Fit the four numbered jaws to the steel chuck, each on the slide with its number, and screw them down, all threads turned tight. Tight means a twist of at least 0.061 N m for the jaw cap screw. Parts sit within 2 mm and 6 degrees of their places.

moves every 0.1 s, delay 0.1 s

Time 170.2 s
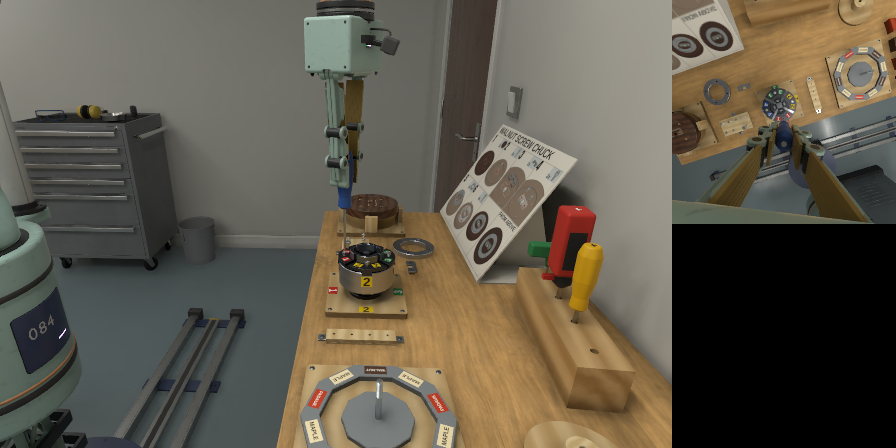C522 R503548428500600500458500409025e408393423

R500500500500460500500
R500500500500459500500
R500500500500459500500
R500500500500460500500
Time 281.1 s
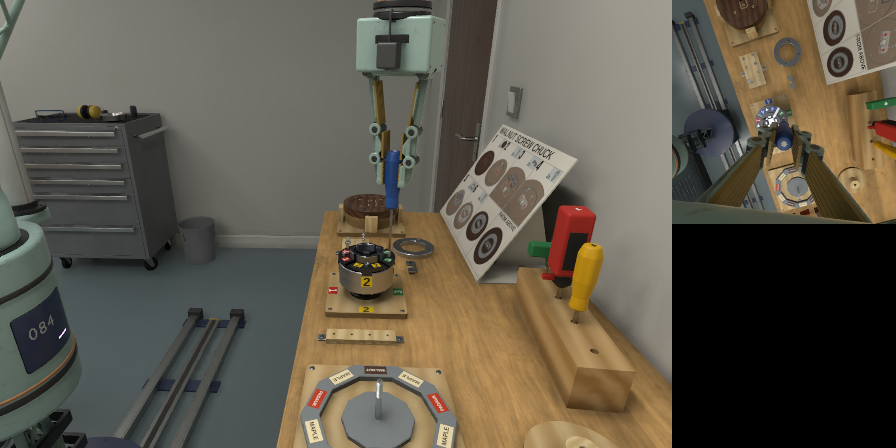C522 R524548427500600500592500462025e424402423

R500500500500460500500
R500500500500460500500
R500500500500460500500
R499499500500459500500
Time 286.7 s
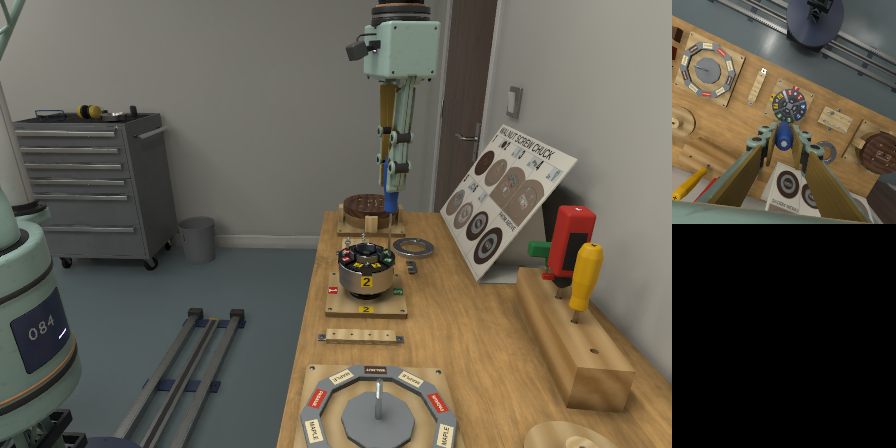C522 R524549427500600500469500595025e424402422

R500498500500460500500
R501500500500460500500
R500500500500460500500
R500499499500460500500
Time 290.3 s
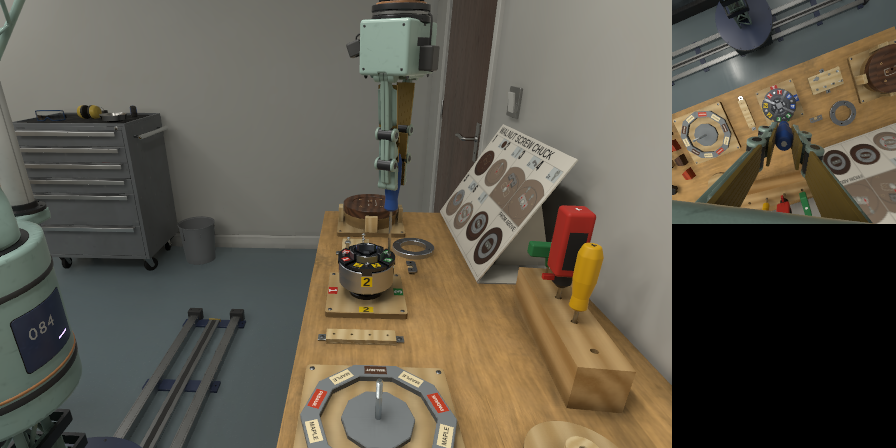C522 R524549427500600500550500587025e424402423

R500501500500500500500
hold
hold
R500501500500517500500
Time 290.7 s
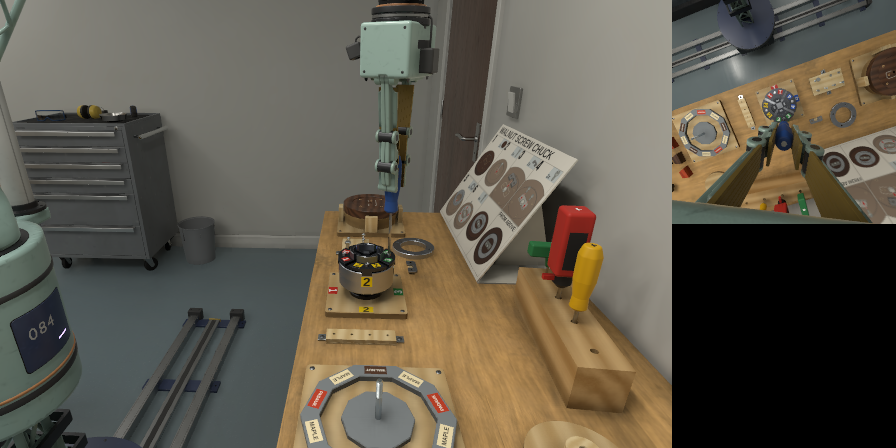C522 R524550427500600500550500587025e424402423

R500501500500534500500
R500501500500540500500
R500501500500541500500
R501501500500541500500
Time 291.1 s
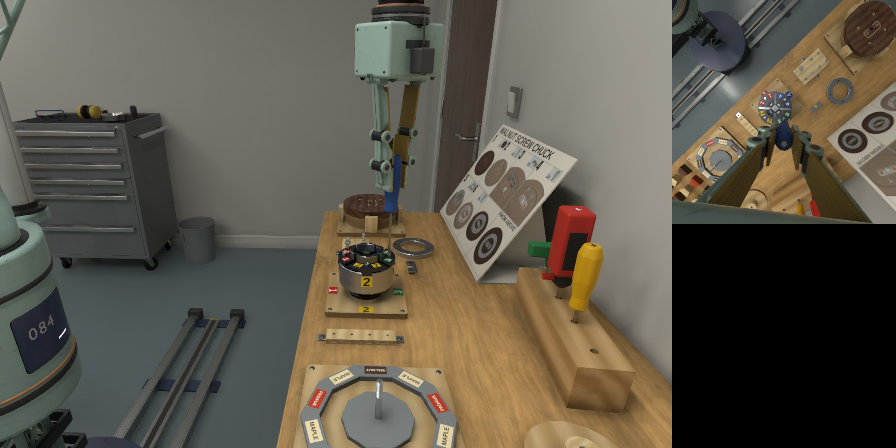C522 R524550427500600500584500554025e424402423

R501501500500540500500
R501501500500540500500
R500501500500541500500
R500501500500541500500
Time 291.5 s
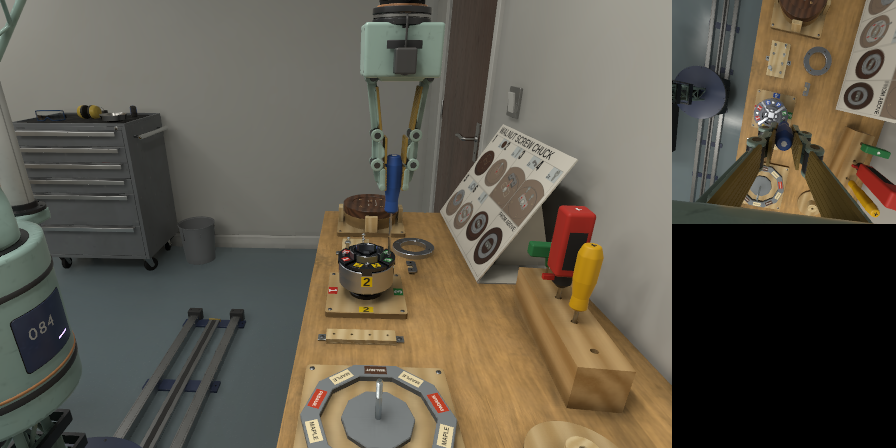C522 R524550427500600500599500487025e424402423

R500501500500540500500
R500501500500540500500
R500501500500540500500
R500501500500540500500
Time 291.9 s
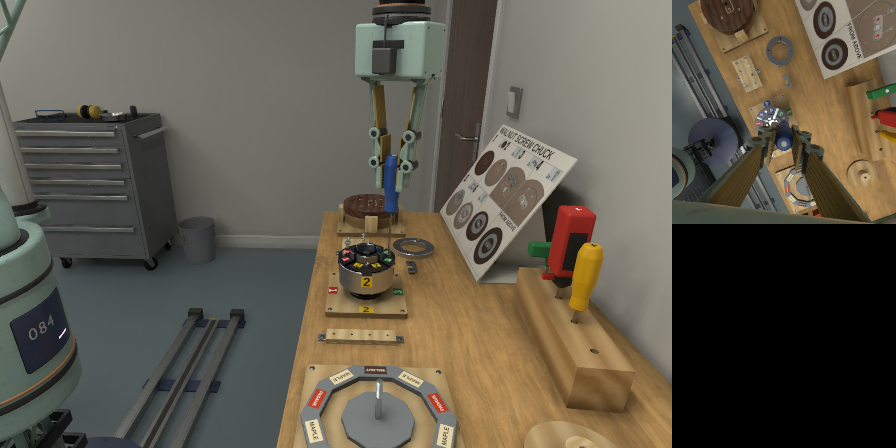C522 R524550427500600500574500432025e424402423

R501501499500541500500
R501501499500541500500
R500501499500540500500
R500501500500540499500
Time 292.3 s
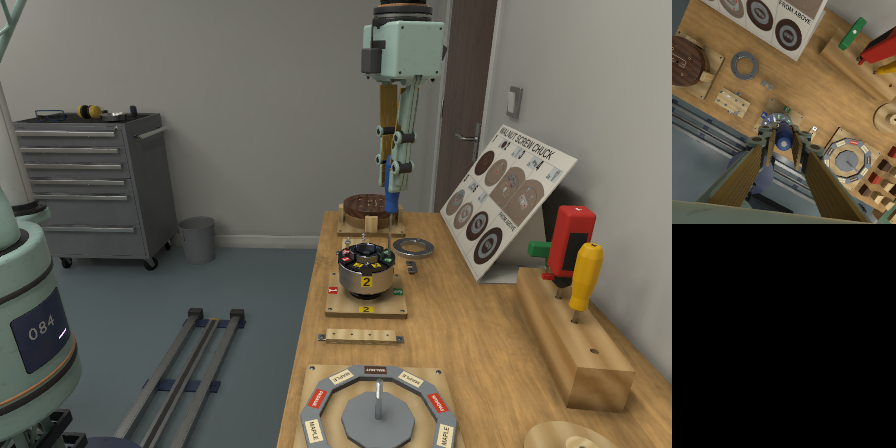C522 R524550427500600500528500404025e425403422

R500501500500540500500
R500501500500541500500
R500501500500541500500
R500501500500540500500
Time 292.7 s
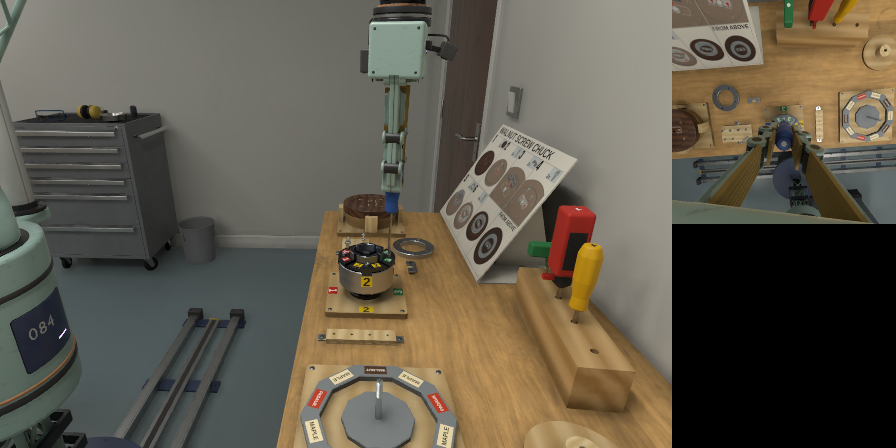C522 R524550427500600500460500408025e424402422

R500501500500540500500
R500501500500540500500
R499501500500541500500
R500501500500541500500
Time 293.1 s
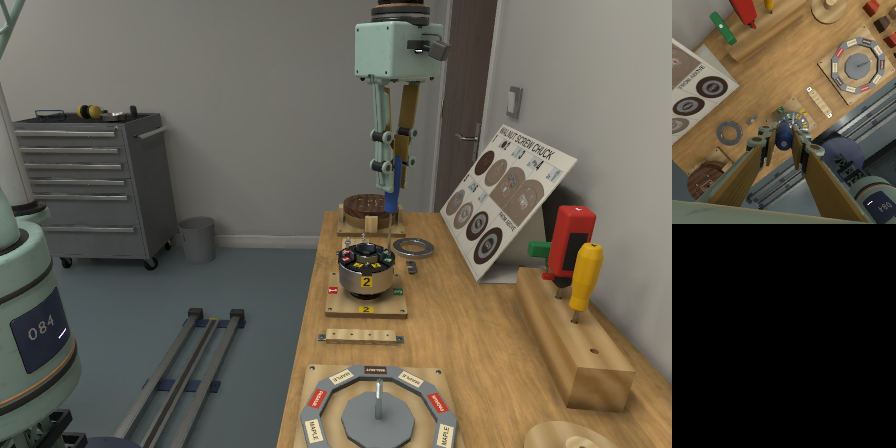C522 R524550427500600500419500442025e424402423

R500501500500540500500
R500501500500540500500
R500501500500541500500
R500501500500541500500
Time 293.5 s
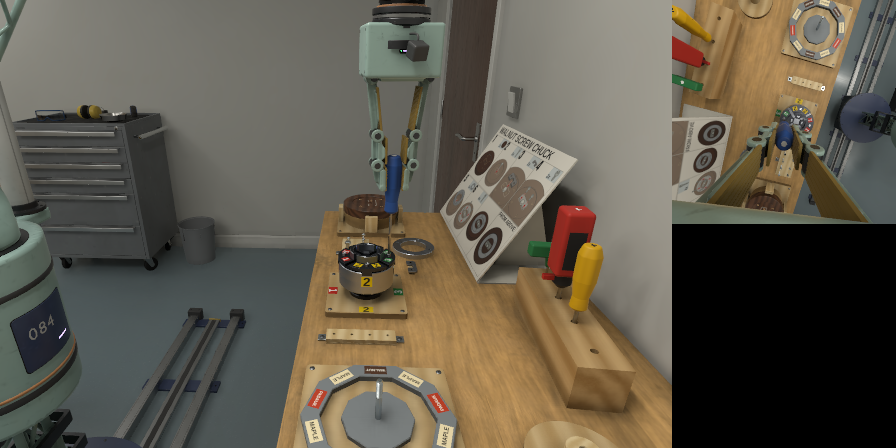C522 R524550427500600500400500508025e424402423

R499501500500540500500
R500501500500540500500
R500501500500540500500
R500501500500541500500
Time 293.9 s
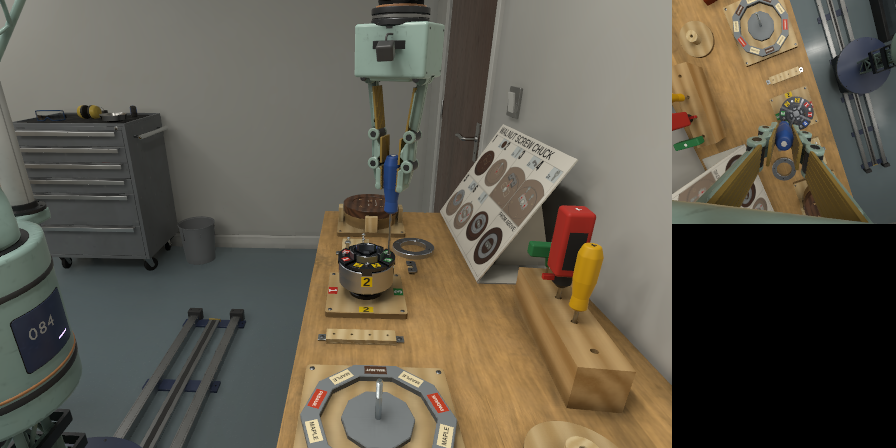C522 R524550427500600500418500558025e424402423

R501501500500540500500
R499501500500535499500
R500501500500529500500
R501501500500521500500
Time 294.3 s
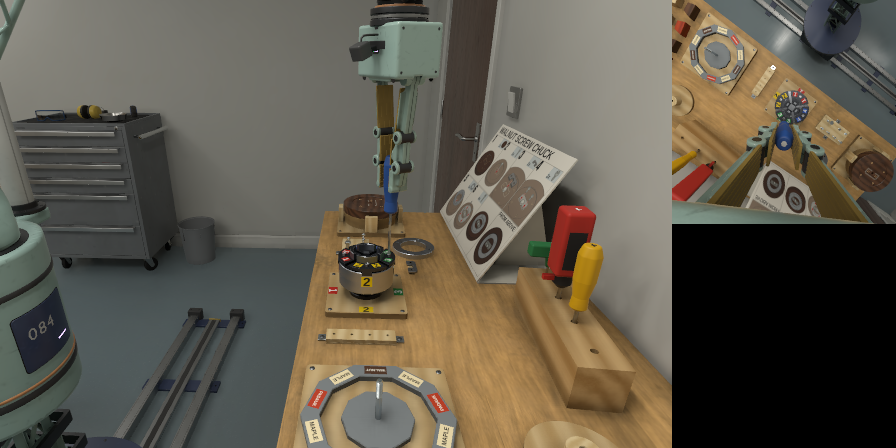C522 R524550427500600500466500594025e424402423

R500501500500514500500
hold
R500501500500502500500
R501501500
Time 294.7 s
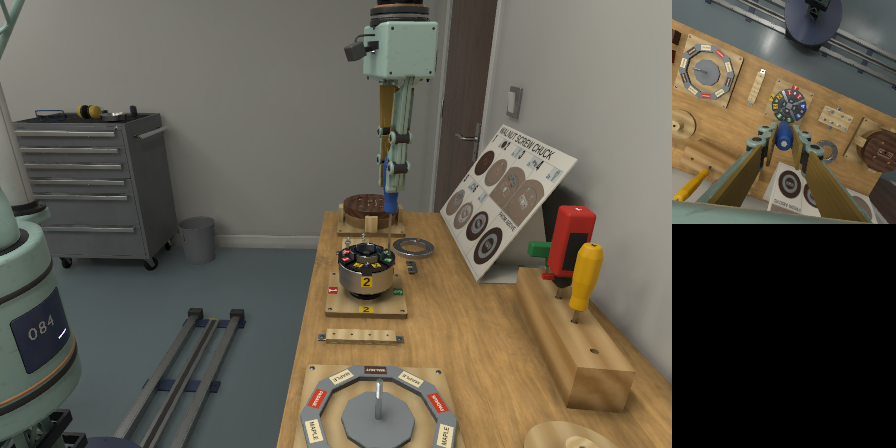C522 R524550427500600500478500598025e424402423

hold
R500500500500497500500
R500497500500482500500
R500494500500467500500
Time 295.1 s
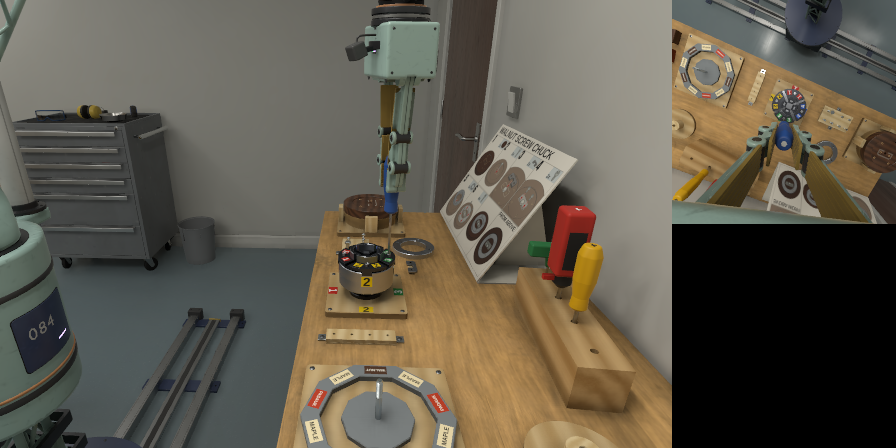C522 R524550427500600500468500595025e424402422

R500494500500460500500
R501498500500460500500
R501500499500460500500
R500500499500460500500
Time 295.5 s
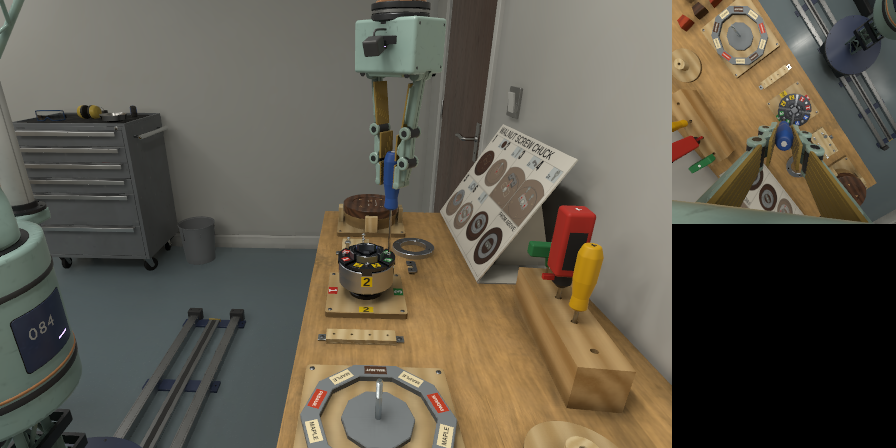C522 R524548427500600500425500566025e423402422

R500499500500460500500
R500500500500460500500
R500500500500459500500
R501500500500459500500
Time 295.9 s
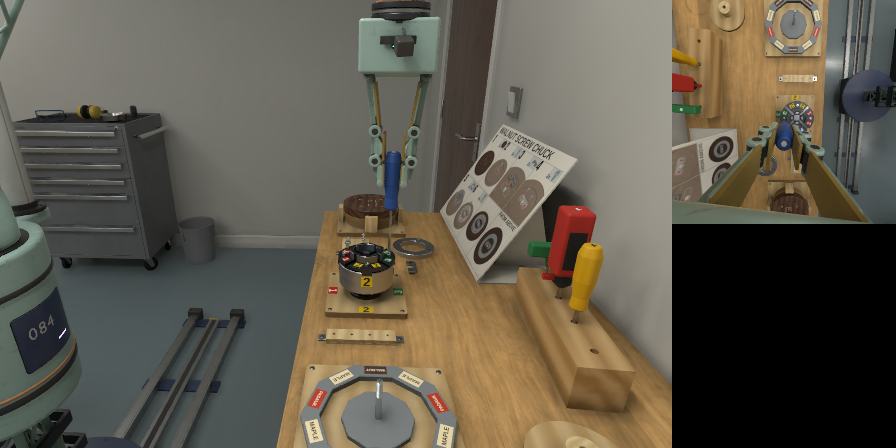C522 R524548427500600500401500510025e423402422

R501499500500460500500
R500500500500460500500
R500500500500460500500
R500500500500460500500
